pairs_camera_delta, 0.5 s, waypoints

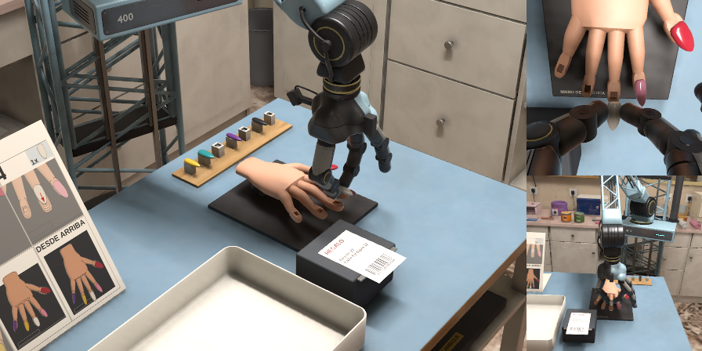R 129 10 1491, 3 82 58, 64 -46 61, 10, tips 0 -18 176, 30 94 176, 0 16 178, -30 94 176. Camera 1751, -2 -83 -55

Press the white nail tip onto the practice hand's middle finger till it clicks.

position x=+2 y=+6 z=+1 rotation rx=-0.6 ry=+0.1 rz=-0.3 grip=-10 thumb thumb_x=+0 thumb_y=+8 thumb_z=-3 index index_x=+0 index_y=+0 index_z=+0 middle middle_x=+0 middle_y=-11 middle_z=-4 ring ring_x=+0 ring_y=+0 ring_z=+0
